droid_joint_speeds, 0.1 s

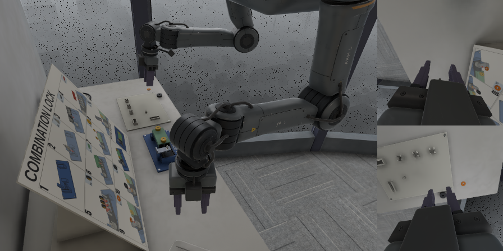R joints -25 -8 16 124 22 -90 -40, 276 -353 89, 11 -3 -99, 0 -100 3, 31. L joints -14 3 3 114 18 -101 51, 347 301 90, 0 0 -100, 95 -32 0, 49. Torso joints 561. Base. Camera 495 633 595, -31 -74 -60, -93 37 2

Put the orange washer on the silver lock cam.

[0.46, 0.11, 0.77, -0.35, -0.11, -0.48, -0.54, 0.67, -0.01, 0.00, -0.01, 0.00, 0.00, 0.00, 0.01, 0.48, 0.000, 0.000, 0.000, 0.00]
